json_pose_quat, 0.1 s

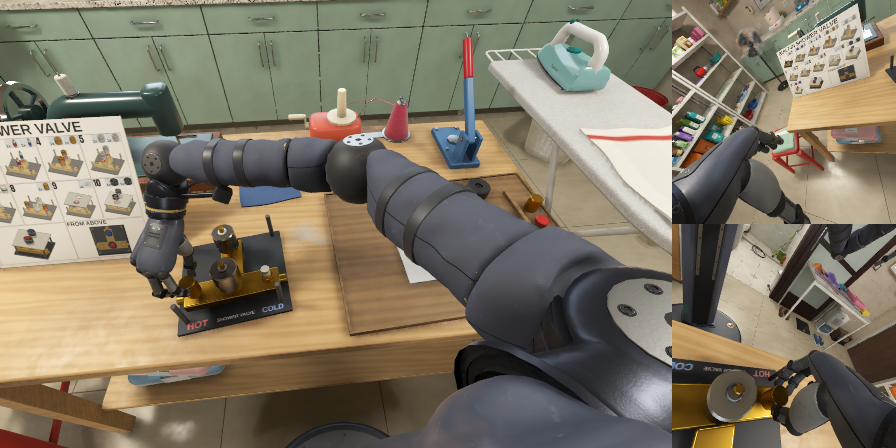R 509 60 78, 0 -1 -100, -71 71 0, 20, tips 15 28 124, 25 64 126, 4 62 125, -10 40 61, -21 40 55. L 291 466 314, 0 0 -100, -98 -18 0, 96, tips 15 12 123, 21 -106 124, 4 -106 125, -13 -107 122, -28 -104 102. Base. Head -30 50. Camera 117 -39 593, 56 -32 -77, -50 -87 0
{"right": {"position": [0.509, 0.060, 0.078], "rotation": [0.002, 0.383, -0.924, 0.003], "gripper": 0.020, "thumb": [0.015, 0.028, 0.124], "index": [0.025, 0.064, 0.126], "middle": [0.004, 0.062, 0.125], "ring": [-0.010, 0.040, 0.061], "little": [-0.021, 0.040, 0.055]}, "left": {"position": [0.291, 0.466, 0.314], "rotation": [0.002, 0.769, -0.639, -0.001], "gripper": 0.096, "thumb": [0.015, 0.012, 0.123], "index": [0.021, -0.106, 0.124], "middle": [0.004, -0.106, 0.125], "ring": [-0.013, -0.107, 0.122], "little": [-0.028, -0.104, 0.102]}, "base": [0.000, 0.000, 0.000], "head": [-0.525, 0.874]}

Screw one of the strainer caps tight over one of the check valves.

{"right": {"position": [0.508, 0.060, 0.078], "rotation": [-0.001, 0.169, -0.986, 0.000], "gripper": 0.005, "thumb": [0.020, 0.063, 0.109], "index": [0.021, 0.044, 0.119], "middle": [0.005, 0.047, 0.117], "ring": [-0.010, 0.040, 0.059], "little": [-0.021, 0.041, 0.054]}, "left": {"position": [0.291, 0.466, 0.313]}}
